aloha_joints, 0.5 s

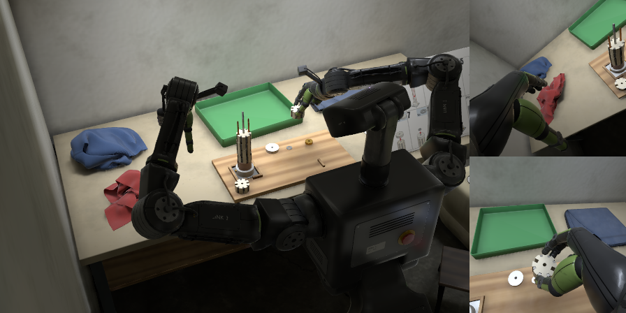R joints 120 35 -109 107 68 -66 120, 555 -79 190, 25 43 -87, 87 -50 0, 38, tips 15 20 124, 24 73 125, 5 73 125, -10 42 56, -22 42 51. L joints 4 114 34 110 109 -82 32, 378 354 327, 0 0 -100, -100 0 0, 96, tips 15 12 123, 21 -106 124, 4 -106 125, -13 -107 122, -28 -104 102. Torso joints 297. Base. Camera -787 631 1180, 74 -27 -62, -37 -93 -4
[0.073, 1.990, 0.592, 1.911, 1.895, -1.436, 0.553, 1.00, 0.015, 0.012, 0.123, 0.021, -0.106, 0.124, 0.004, -0.106, 0.125, -0.013, -0.107, 0.122, -0.028, -0.104, 0.102, 2.087, 0.608, -1.895, 1.876, 1.182, -1.150, 2.095, 0.40, 0.015, 0.020, 0.124, 0.024, 0.073, 0.125, 0.005, 0.073, 0.125, -0.010, 0.042, 0.056, -0.022, 0.042, 0.051, 0.297, 0.000, 0.000, 0.000]

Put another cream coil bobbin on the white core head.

[0.073, 1.990, 0.592, 1.911, 1.895, -1.436, 0.553, 1.00, 0.015, 0.012, 0.123, 0.021, -0.106, 0.124, 0.004, -0.106, 0.125, -0.013, -0.107, 0.122, -0.028, -0.104, 0.102, 2.116, 0.500, -1.740, 1.735, 1.438, -1.051, 1.698, 0.24, 0.018, 0.053, 0.113, 0.022, 0.055, 0.120, 0.005, 0.056, 0.119, -0.010, 0.042, 0.057, -0.021, 0.041, 0.052, 0.296, 0.000, 0.000, 0.000]
